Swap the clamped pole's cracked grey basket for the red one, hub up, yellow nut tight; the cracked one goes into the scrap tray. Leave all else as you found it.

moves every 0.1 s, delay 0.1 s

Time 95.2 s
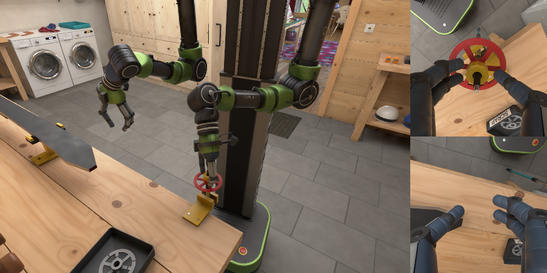C535 R426607419500600500597500474040t500471646i512528647m488528646e488577484 L505626375500600500522500402043t500531645i512471647m488470647e579578427

L501489501
L501476501
L503461500
L508452499
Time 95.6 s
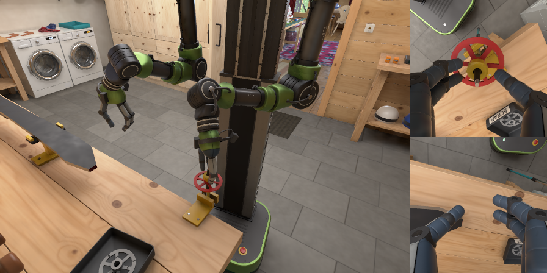C535 R426607419500600500597500474040t500471646i512528647m488528646e488577484 L505621375500600500522500402044t500531645i512470647m488470647e579578427

L524456494500499500500
L542466489500498500500
L555478486
L558486485500498500500
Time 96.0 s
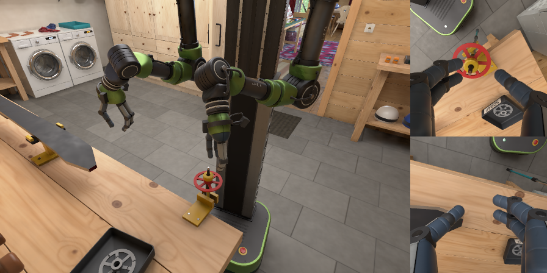C535 R426608419500600500597500474040t500471646i512528647m488528646e488577484 L513608372500600500523500403044t500531645i512470647m488470647e580578428

L555490487499498500500
L549492488
L541494490
L534495492500499499500
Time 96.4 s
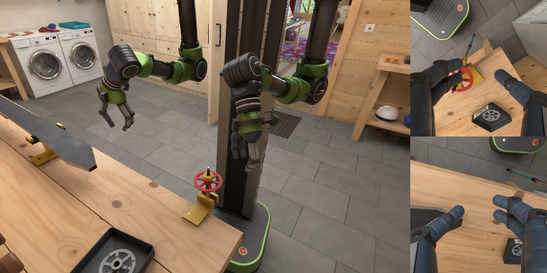C535 R426607419500600500597500474040t500471646i512528647m488528646e488577484 L530605367499600500525500403044t500531645i512470647m488470647e589578434

L522496495
hold
hold
hold
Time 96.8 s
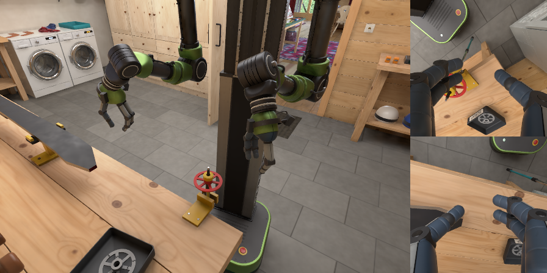C535 R426607419500600500597500474040t500471646i512528647m488528646e488577484 L537604365500600500525500403044t500531645i512470647m488470647e592577438

L501500501
hold
hold
hold
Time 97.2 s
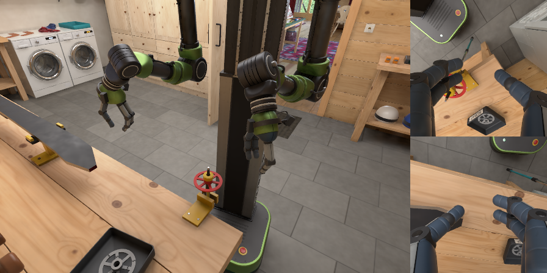C535 R426607419500600500597500474040t500471646i512528647m488528646e488577484 L537604365500600500525500403044t500531645i512470647m488470647e592577438

hold
hold
hold
